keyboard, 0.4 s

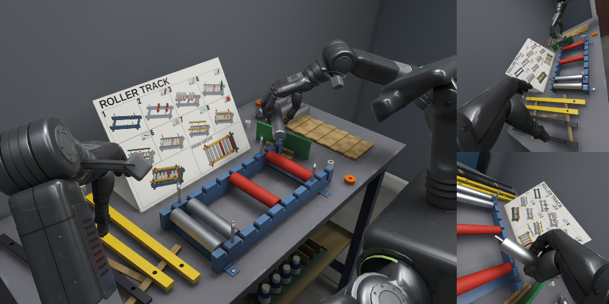R 146 523 933, -19 98 2, -98 -19 -2, 28, tips 15 24 124, 21 68 126, 4 68 126, -13 67 121, -28 63 110. L -171 409 465, 1 99 17, -8 17 -98, 96, tips 15 12 123, 21 -106 124, 4 -106 125, -13 -107 122, -28 -104 102. Base. Camera 693, 1 56 83, 100 -2 0

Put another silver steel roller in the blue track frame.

R> a46 r13 s81 q15 l1 x15 L> s1
